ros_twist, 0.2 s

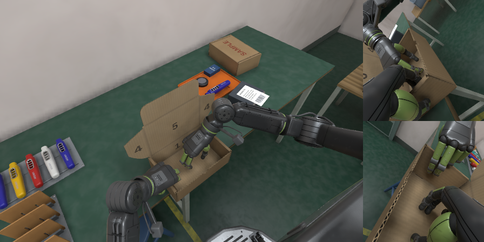R 425 22 767, 0 1 -100, -4 100 1, 45, tips 15 17 123, 24 77 125, 7 77 125, -10 40 64, -21 40 58. L 387 165 796, 28 -3 -96, -12 99 -6, 13, tips 16 -44 122, 23 -73 125, 7 -72 124, -10 -42 57, -22 -41 51. Base. Camera 117 237 1445, 56 -30 -77, -50 -87 -3

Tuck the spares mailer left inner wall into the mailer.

right_twist: {linear: {x: 0.000, y: 0.000, z: 0.000}, angular: {x: 0.00, y: 0.00, z: 0.00}}
right_gripper: {position: 0.048}
right_thumb: {thumb_x: 0.000, thumb_y: 0.000, thumb_z: 0.000}
right_index: {index_x: 0.000, index_y: 0.000, index_z: 0.000}
right_middle: {middle_x: 0.000, middle_y: 0.000, middle_z: 0.000}
right_ring: {ring_x: 0.000, ring_y: 0.000, ring_z: 0.000}
right_little: {little_x: 0.000, little_y: 0.000, little_z: 0.000}
left_twist: {linear: {x: -0.001, y: -0.002, z: 0.001}, angular: {x: -0.21, y: -0.01, z: 0.00}}
left_gripper: {position: 0.001}
left_thumb: {thumb_x: 0.000, thumb_y: 0.000, thumb_z: 0.000}
left_index: {index_x: 0.000, index_y: 0.000, index_z: 0.000}
left_middle: {middle_x: 0.000, middle_y: 0.000, middle_z: 0.000}
left_ring: {ring_x: 0.000, ring_y: 0.000, ring_z: 0.000}
left_little: {little_x: 0.000, little_y: 0.000, little_z: 0.000}
cmd_vel: {linear: {x: 0.000, y: 0.000}, angular: {z: 0.00}}
